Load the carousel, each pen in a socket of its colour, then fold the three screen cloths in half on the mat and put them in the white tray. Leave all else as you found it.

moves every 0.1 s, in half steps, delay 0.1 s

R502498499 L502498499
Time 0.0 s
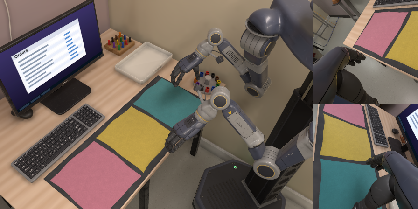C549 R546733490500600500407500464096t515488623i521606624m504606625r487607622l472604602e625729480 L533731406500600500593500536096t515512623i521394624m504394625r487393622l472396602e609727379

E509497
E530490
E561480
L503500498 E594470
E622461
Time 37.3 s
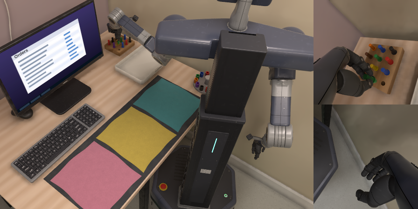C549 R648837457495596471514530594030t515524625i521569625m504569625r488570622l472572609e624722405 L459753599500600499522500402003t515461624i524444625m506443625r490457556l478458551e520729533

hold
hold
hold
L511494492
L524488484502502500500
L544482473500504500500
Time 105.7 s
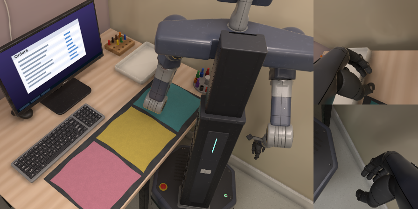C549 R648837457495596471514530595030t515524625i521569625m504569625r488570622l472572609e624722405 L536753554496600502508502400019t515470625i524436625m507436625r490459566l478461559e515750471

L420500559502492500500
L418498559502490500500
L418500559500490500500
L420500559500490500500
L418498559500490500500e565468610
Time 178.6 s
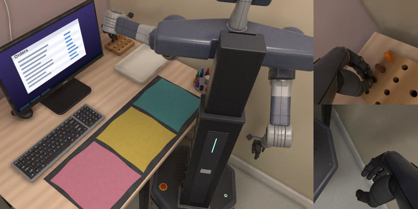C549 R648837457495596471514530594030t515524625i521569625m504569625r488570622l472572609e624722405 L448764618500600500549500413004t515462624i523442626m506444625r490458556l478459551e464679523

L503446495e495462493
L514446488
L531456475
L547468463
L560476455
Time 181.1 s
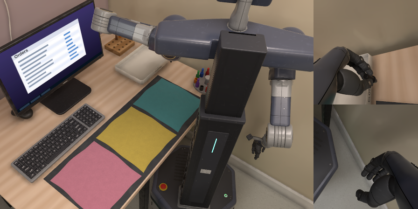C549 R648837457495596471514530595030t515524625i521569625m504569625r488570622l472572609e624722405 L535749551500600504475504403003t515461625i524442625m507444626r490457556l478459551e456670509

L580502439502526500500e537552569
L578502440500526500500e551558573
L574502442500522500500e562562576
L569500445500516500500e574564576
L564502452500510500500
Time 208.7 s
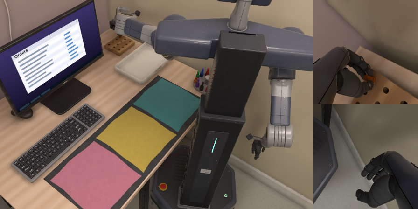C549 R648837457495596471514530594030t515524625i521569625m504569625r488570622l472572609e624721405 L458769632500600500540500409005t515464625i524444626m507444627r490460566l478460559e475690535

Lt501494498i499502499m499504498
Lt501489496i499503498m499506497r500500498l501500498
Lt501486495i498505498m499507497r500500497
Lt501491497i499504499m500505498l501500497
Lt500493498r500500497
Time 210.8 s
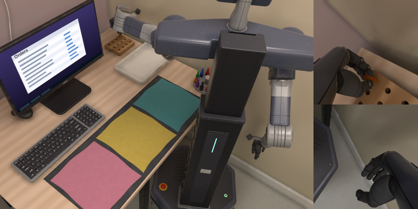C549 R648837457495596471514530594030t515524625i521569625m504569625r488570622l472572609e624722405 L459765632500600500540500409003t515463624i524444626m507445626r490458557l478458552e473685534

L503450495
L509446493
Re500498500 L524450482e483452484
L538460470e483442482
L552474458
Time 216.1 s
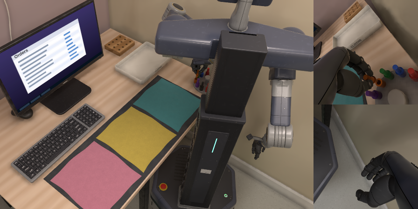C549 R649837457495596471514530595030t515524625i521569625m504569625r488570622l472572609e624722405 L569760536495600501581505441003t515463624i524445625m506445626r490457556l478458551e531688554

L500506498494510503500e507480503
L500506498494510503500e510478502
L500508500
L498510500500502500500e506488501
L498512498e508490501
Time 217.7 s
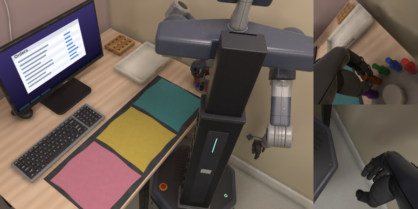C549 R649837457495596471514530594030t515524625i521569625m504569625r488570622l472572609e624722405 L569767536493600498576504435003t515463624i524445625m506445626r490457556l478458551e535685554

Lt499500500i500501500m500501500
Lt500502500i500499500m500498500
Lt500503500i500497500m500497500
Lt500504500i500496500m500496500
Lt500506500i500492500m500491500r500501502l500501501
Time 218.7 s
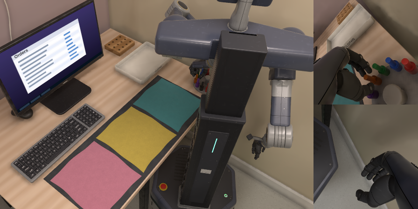C549 R649837457495596471514530594030t515524625i521569625m504569625r488570622l472572609e624722405 L569767536493600498576504435019t515470624i524437625m506436625r490459563l479461556e535685554

L498492498500502500500r500501503
L500482498500506500500r500500502l500500502
L500472498500510500500r500500501l500500501
L498466500500512498500l500500501
L494462503500514498500
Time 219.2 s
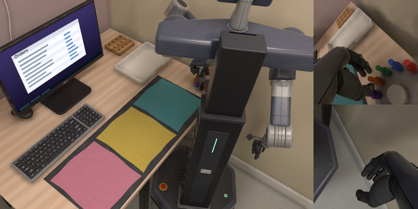C549 R649837457495596471514530594030t515524625i521569625m504569625r488570622l472572609e624722405 L568763536493600498572504431019t515471625i524437625m506436625r490460566l478460558e534683555

L489456506502518498500t500501500i500498500m500499500e480460503
L483454509501522496500l501501501e466450503
L481454511501524494500t500502500i500497500m500498500e456450501
L480456513499524492500e443450496
L476460516499524494500t500503500i500498500m500497500e438448493
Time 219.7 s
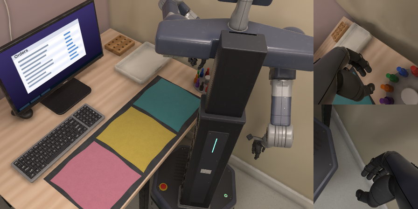C549 R649837457495596471514530595030t515524625i521569625m504569625r488570622l472572609e624722405 L565749540498600499556501417023t515472625i524434625m506434625r490460566l479461560e522669555

L476466516501526496500t500502500m500498500
L478474515502526498500t500503500i500497500m500497500
L478484515500526498500
L478488517500526498500t500503500i500497500m500497500
L478490517500526500500
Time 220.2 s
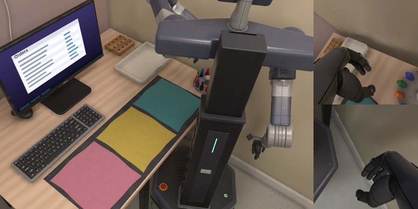C549 R649837457495596471514530595030t515524625i521569625m504569625r488570622l472572609e624721405 L559744544500600500536500407029t515475625i524431625m506431625r490460566l479461560e510660552

L478492515500526500500t500503500i500497500m500497500
L478492515500526500500e447466468
L484492513502520500500e454480475
L493496505e466512489
Le474536500
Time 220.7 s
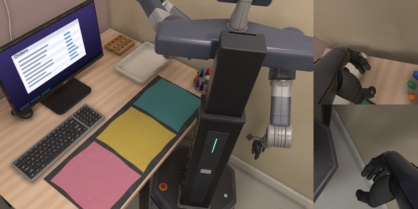C549 R648837457495596471514530595030t515524625i521569625m504569625r488570622l472572609e624722405 L554741548500600500515500401036t515478624i524428625m506428625r490460566l479461560e495653545

L498500500500502500500t500502500i500498500m500498500e473540498
L491496507500512500500e455524483
L482492513500522500500t500504500i500497500m500497500e440502463
L478490515500526500500e432496452
L478490515500526500500t501504500i500497500m500497500e431504446
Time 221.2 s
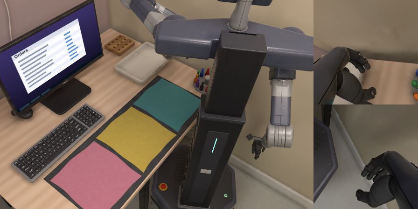C549 R648837457495596471514530594030t515524625i521569625m504569625r488570622l472572609e624722405 L551740551499600500501500400042t514482624i524425625m506425625r490460566l479461560e480659538

L480492517500526498500e434512441
L480492517500526498500t500503500i500497500m500497500e434514437
L480490517502526500500t500502500e444516440
L482492515502524500500t500502500m500498500e453514444
L486494512500516500500e472504462
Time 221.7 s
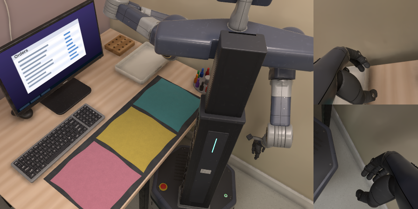C549 R648837457495596471514530595030t515524625i521569625m504569625r488570622l472572609e624722405 L545738556500600500477500403049t515485624i524421625m506421625r490460566l479461560e464663522

L491496507500510500500
hold
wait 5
L502500498
hold
hold
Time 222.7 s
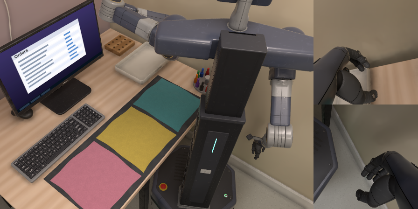C549 R648837457495596471514530595030t515524625i521569625m504569625r488570622l472572609e624722405 L544738557500600500472500404050t515486624i524421625m506421625r490460566l479461560e463662519

hold
Le491518495
Le484552490
Le482576487
Le485586484
Le491588483
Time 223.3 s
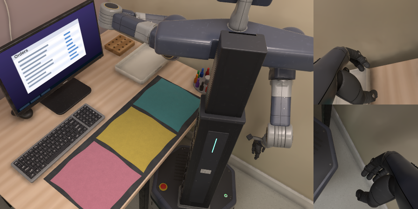C549 R648837457495596471514530594030t515524625i521569625m504569625r488570622l472572609e624722405 L544738557500600500472500404050t515486624i524421625m506421625r490460566l479461560e460672518

Le500588484
Le506588483
L502498500500502500500e511588480
Le519586481
Le525582480
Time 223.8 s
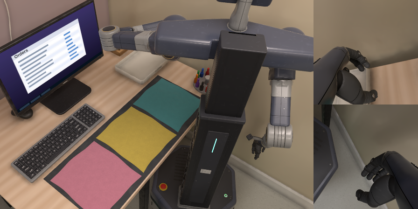C549 R648837457495596471514530594030t515524625i521569625m504569625r488570622l472572609e624722405 L544738557500600500472500404050t515486624i524421625m506421625r490460566l479461560e462701511

Le530580481
Le535578480
Le542576482
Le546570481
Le550566480
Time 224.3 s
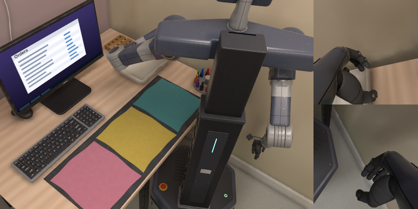C549 R648837457495596471514530595030t515524625i521569625m504569625r488570622l472572609e624722405 L544738557500600500472500404050t515486624i524421625m506421625r490460566l479461560e472722506

Le554560480
Le539540488
hold
hold
hold
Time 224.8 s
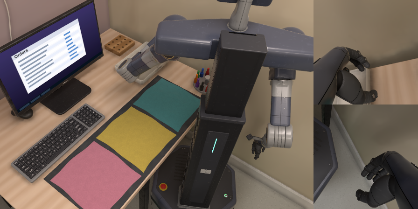C549 R648837457495596471514530595030t515524625i521569625m504569625r488570622l472572609e624722405 L544738557500600500472500404050t515486624i524421625m506421625r490460566l479461560e480731503

B500500501
B498499507
B495498516
B492497525
B489496534
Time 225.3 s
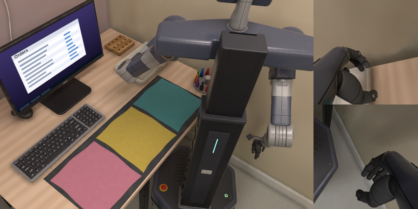C549 R649837458496595471511530595030t515524625i521569625m504569625r488570622l472572609e626722405 L541738555500600500475500403050t515486624i524421625m506421625r490460566l479461560e478731497

B486495543
B484495551
B482494557
B480492563
B479491569
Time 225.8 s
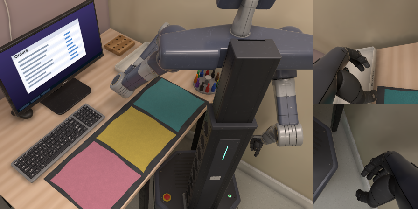C549 R648837463502596470493530595030t515524625i521569625m504569625r488570622l472572609e637722407 L525738538500600500493500400050t515486624i524421625m506421625r490460566l479461560e473731467

B477491574
L502500498 B476491577
B476490579
B476490580
B475490579
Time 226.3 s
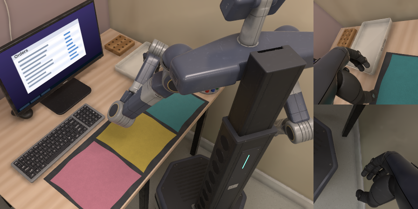C549 R647837470509596472469530590030t515524625i521569625m504569625r488570622l472572609e649722412 L508738510500600500519500402050t515486624i524421625m506421625r490460566l479461560e476731432

B475490578
B476491576
B478491573
B479492569
B480493563
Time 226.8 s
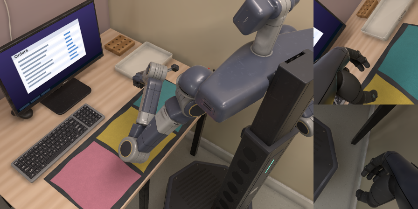C549 R643837477517596476444529577030t515524625i521569625m504569625r488570622l472572609e662722422 L498738475500600500547500412050t515486624i524421625m506421625r490460566l479461560e490731391

B482493556
B485494549
B487495542
B490496533
B492497524
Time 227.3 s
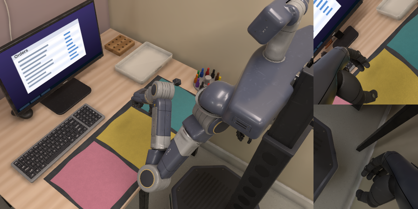C549 R639837481522596480428530563030t515524625i521569625m504569625r488570622l472572609e669722433 L498738448500600500565500424050t515486624i524421625m506421625r490460566l479461560e510731363

B495499515
B498500507
hold
hold
hold
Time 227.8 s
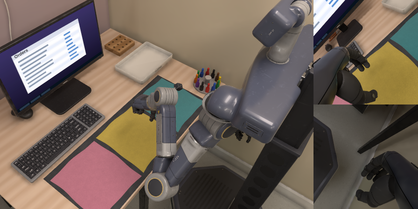C549 R638837482523596481426530560030t515524625i521569625m504569625r488570622l472572609e670722434 L499738443500600500568500427050t515486624i524421625m506421625r490460566l479461560e513731359

hold
hold
R500496500 L502494499
R500482500e500482500 L500482500e500482500
R500466500e500464500 L500466500e502466499
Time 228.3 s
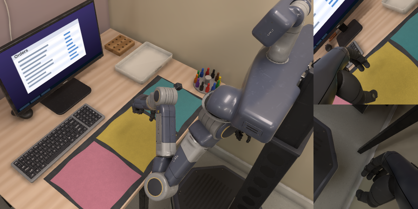C549 R638837482523596481426530560030t515524625i521569625m504569625r488570622l472572609e670720434 L499737443500600500568500427050t515486624i524421625m506421625r490460566l479461560e512729360

R500454500e500456497 L502454499e498456501
R500450500e501456494 L503450500e493456503
R502454499e500456497 L501454502e495456504
R502464499e500462503 L500462500e504460499
R500478500e499472508 L502476499e511470494
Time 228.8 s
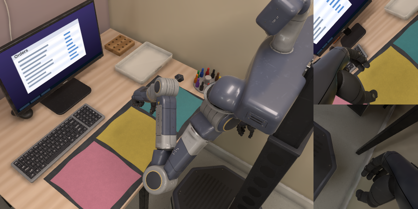C549 R638825482523596481426530560030t515524625i521569625m504569625r488570622l472572609e670710433 L499726443500600500568500427050t515486624i524421625m506421625r490460566l479461560e511720360

hold
hold
L500500500
hold
hold
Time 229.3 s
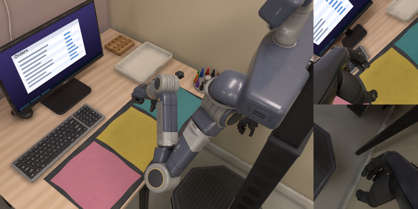C549 R638822482523596481426530560030t515524625i521569625m504569625r488570622l472572609e670707434 L499723443500600500568500427050t515486624i524421625m506421625r490460566l479461560e512716359

Rt500499500i500502500
Rt500492501i501510502m500505501r500496498l500499500
Rt500480502i501519502m500517502r501480487l503488496
Rt500472500i502529499m501528501r501472469l505474483
Rt500472498i502527497m502528500r502475454l507468461
Rt500481496m502521498r501489460l504480460
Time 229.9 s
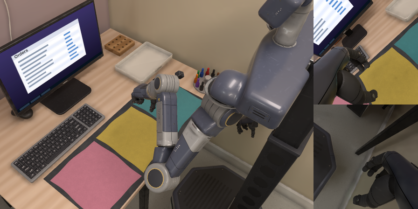C549 R638822482523596481426530560075t515502626i522593627m505590627r489545600l476552599e670707434 L499723443500600500568500427050t515486624i524421625m506421625r490460566l479461560e512716359

Rr501498479l501494469
Rt500497499
Rr500500498
R500494503t500501500i500499500m500499500r500500498l500500498 L501500502
R497484505m500499500r500500498 L504504505
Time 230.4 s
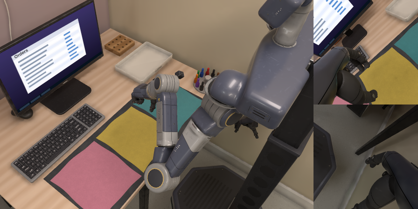C549 R638822482523596481426530560096t515488623i523606624m506606625r490540569l479539561e670707434 L499723443500600500568500427050t515486624i524421625m506421625r490460566l479461560e512716359

R493466511t500504501i500495501m500495500r500501498 L506510511
R488446517 L508516516
R483430524t500507501i500493501m500495500 L509518521502498499500
R481422528m500495500 L512520524
R477422529501500502500t500509502r500500499l501500499 L513522526
